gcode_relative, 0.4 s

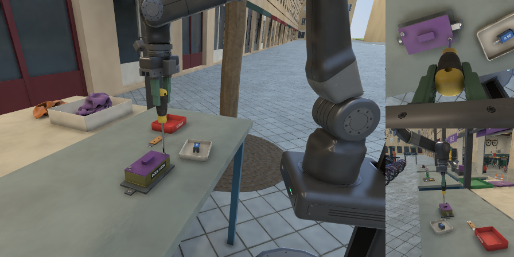R 561 34 233, 1 -1 -100, -44 -90 0, 31. Base. Camera 364 643 404, 16 -91 -38, -99 -17 0

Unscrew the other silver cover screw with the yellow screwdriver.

G91 G1 X1.4 Y1.4 Z0.1 A0.3 B-0.3 C-44.9 S0.0
